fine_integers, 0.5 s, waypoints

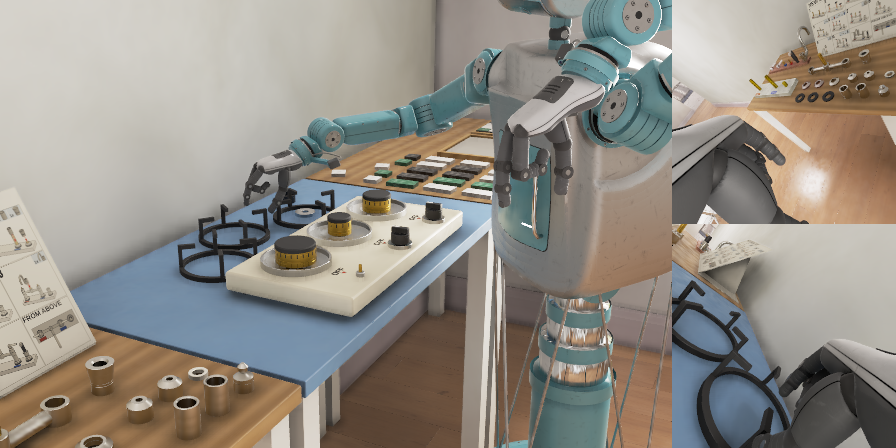R 572 -412 71, 40 8 -91, 90 17 41, 30, tips 15 15 125, 15 77 125, 6 44 74. L 389 489 343, 0 0 -100, -97 -24 0, 48, tips 15 -3 124, 15 -90 126, 6 -43 74. Base. Camera 858 1334 628, -24 -91 -33, -96 26 -2
57161,-41152,7129,18096,21863,4667,3019,1533,1529,12460,1538,7744,12546,637,4353,7400,38918,48868,34267,24741,-19352,-49,4824,1509,-332,12448,1501,-8984,12580,619,-4328,7395,0,0,0

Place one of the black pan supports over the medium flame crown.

57170,-41202,4983,18087,21858,4654,2994,1541,1538,12464,1538,7759,12591,639,4359,7363,38921,48869,34270,24741,-19352,-49,4876,1507,-314,12444,1505,-9003,12579,621,-4363,7358,-9,-15,-1
